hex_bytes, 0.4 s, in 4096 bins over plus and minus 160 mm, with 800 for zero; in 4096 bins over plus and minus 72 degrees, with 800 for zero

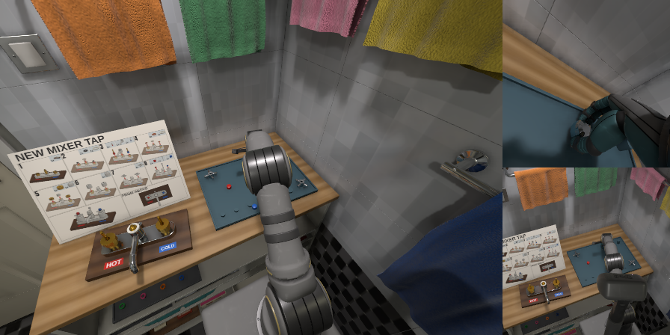R 7 596 671, 0 100 0, 5 0 100, 25, tips 13 19 105, 20 56 105, 5 57 105. Base. Camera 623, 0 69 72, 100 0 0

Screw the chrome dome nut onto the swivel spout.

AD14F2662804801506DEB80181C7E97FC7F17F48027F17FF800800800
